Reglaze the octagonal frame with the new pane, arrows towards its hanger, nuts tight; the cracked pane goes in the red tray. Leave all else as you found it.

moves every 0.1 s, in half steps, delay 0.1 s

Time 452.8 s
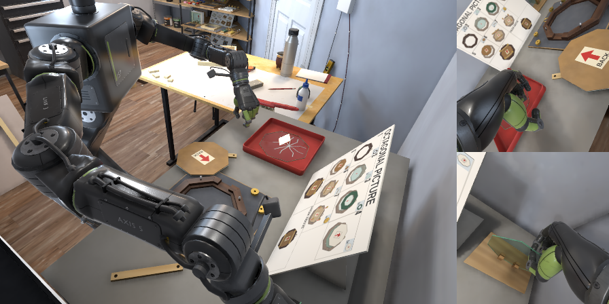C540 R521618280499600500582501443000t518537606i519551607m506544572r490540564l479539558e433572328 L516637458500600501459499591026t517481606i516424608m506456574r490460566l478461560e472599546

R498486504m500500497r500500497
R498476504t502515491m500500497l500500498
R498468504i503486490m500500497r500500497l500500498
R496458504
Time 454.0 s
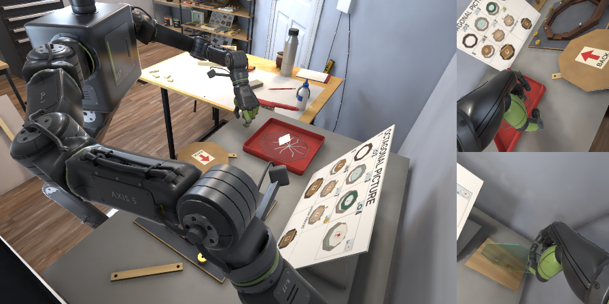C540 R521602280499600499582501443000t518538606i519550608m507545563r490542556l478541551e435566329 L516637458500600501459499591026t517481606i516424608m506456574r490460566l478461560e472599546

hold
hold
hold
R499496508
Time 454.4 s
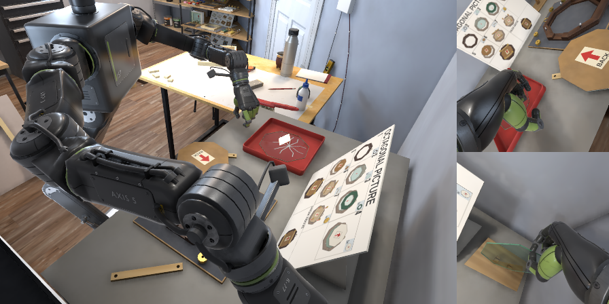C540 R521602280499600499582501442000t518538606i519550608m507545563r490542556l478541551e435566329 L516637458500600501459499591026t517481606i516424608m506456574r490460566l478461560e472599546

hold
R497494506
hold
hold
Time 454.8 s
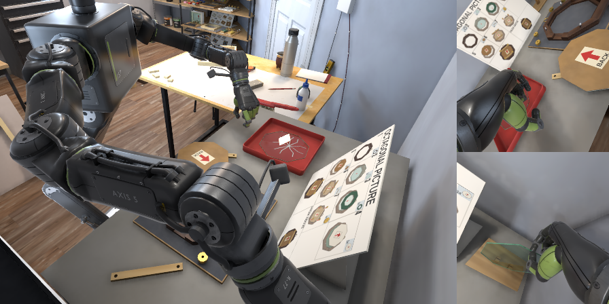C540 R522602280499600499582501443000t518538606i519550608m507545563r490542556l478541551e435566329 L516637458500600501459499591026t517481606i516424608m506456574r490460566l478461560e472599546

R497496508
R497496524500494498500
R496496542500490500500e477500487
R493496562500484500500
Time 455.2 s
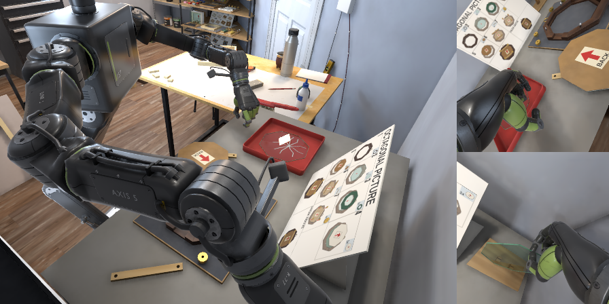C540 R522602282499600500583500444000t518538606i519550608m507545563r490542556l478541551e434566328 L516637458500600501459499591026t517481606i516424608m506456574r490460566l478461560e472599546

R494496578500480500500
R495496588500478500500
R496494594500476500500
R496496596502476500500
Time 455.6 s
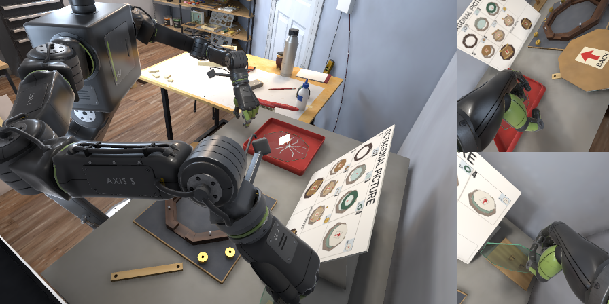C540 R521602297499600499590500456000t518538606i519550608m507545563r490542556l478541551e426567325 L516637458500600501459499591026t517481606i516424608m506456574r490460566l478461560e472599546

R496496596502476500500
R496496594502474500500
R496496594500474500500
R496496596500476500500e502494498
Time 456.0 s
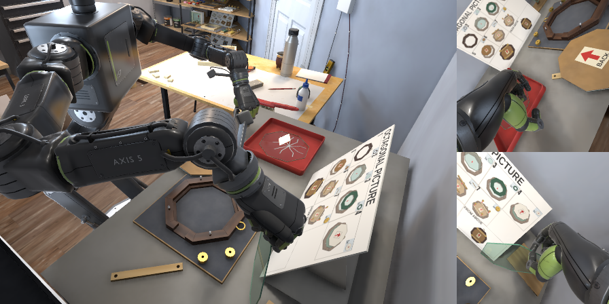C540 R521602317500600499596500473000t518538606i519550608m507545563r490542556l478541551e423568324 L516637458500600501459499591026t517481606i516424608m506456574r490460566l478461560e472599546

R496496596502476500500e506496503
R496494594502476500500
R496496594500476500500
R496498594500476500500
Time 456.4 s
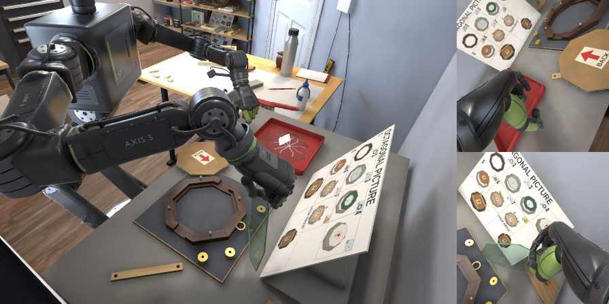C540 R521602337500600500600500490000t518538606i519550608m507545563r490542556l478541551e423568324 L516637458500600501459499591026t517481606i516424608m506456574r490460566l478461560e472599546

R496498594502476500500
R494496594502476500500
R494496596500474500500
R496496594500474500500e535498514
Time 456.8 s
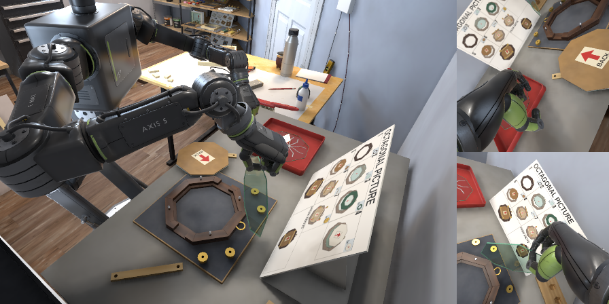C540 R521602357500600500600500508000t518538606i519550608m507545563r490542556l478541551e427569326 L516637458500600501459499591026t517481606i516424608m506456574r490460566l478461560e472599545

R496496594500476500500
R496496594500476500500
R496496594500476500500
R496496590500478500500
